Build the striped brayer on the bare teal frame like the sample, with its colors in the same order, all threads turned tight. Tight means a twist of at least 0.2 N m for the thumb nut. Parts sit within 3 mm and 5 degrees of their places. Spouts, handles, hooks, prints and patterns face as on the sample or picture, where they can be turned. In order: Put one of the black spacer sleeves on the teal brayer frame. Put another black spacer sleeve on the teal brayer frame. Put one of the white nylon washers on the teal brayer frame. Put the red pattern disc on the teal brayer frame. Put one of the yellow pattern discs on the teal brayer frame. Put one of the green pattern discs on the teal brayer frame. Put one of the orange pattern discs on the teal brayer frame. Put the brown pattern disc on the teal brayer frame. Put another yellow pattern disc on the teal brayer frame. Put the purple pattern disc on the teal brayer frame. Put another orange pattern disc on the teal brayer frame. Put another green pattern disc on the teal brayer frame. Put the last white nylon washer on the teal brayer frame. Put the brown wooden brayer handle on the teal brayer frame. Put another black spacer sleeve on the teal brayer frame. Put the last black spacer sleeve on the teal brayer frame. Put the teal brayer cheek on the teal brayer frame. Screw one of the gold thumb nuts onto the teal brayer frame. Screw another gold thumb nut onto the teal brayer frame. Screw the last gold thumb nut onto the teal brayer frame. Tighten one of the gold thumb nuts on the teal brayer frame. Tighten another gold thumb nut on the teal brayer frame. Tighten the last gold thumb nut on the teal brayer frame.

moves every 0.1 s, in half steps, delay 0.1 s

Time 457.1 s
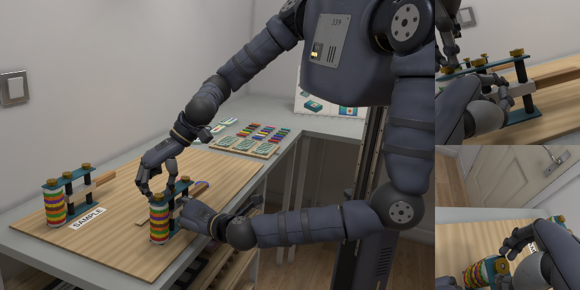C521 R469613449499600501410500457027t514526625i524567625m506567625r490543556l478542551e501566540 L489639460476573565577555467000t533422594i529390621m506460564r490463559l478462554e589591402

R498502501499398498500i500501500m500501500r500500503l500499504
R498502501499408498500r500499504l500499503 Li494526505
R496502501499416498500m500501500r500498507l501498505
R496502501499422498500t501500500r500499504l500500503
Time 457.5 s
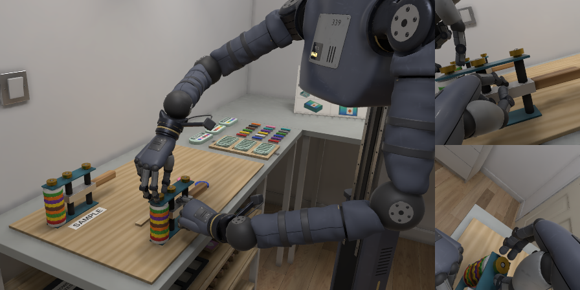C521 R469613449499600501461501408028t514525625i524568625m506568626r490542558l478541553e493553549 L489639460476573565577554467000t533422594i529390621m506460564r490463559l478462554e589591402

R496502499499424498500r500501503l500500503e474466475
R497502497499424498500r500500502l500500503
R496500499499420498500r500500502l500500502
R497500499499410498500
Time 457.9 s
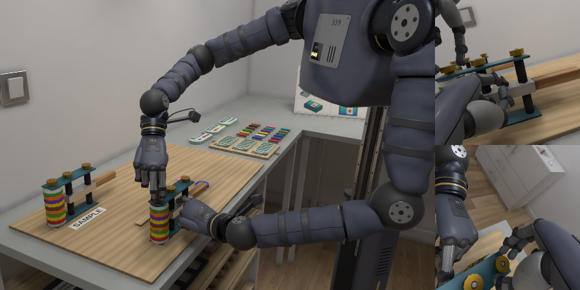C521 R469613449499600501516501401028t515525625i524568625m506569626r490542563l478540557e488545544 L489639460476573565577554467000t533422594i529390621m506460564r490463559l478462554e589591402

R497500499500402500500r500499501l501500501
R499502498500396500500r500499501
R499502496500394500500r500499501e492482388 Li493526506
R497502499500394500500l500499501
